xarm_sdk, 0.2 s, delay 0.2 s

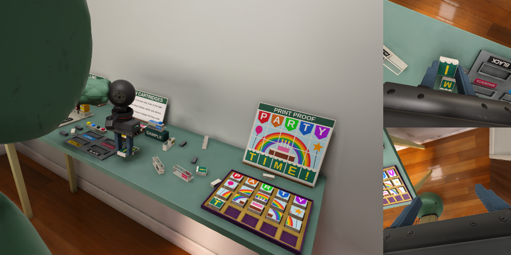R 697 -507 295, 0 0 -100, 0 -100 0, 110. L 602 366 48, 0 0 -100, -10 99 0, 35. Base. Camera 56 -213 511, 79 45 -42, 52 -85 7
right.set_servo_cartesian([697.1, -506.6, 294.7, -179.9, 0.1, 0.0])
right.set_gripper_position(850)
left.set_servo_cartesian([601.5, 366.3, 48.1, -179.9, -0.2, -174.1])
left.set_gripper_position(274)
base.move(0.0, 0.0, 0.0)

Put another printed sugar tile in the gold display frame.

right.set_servo_cartesian([697.3, -507.0, 293.7, -179.8, 0.1, 0.0])
left.set_servo_cartesian([599.0, 281.1, 61.4, -180.0, -0.2, -157.8])
left.set_gripper_position(243)
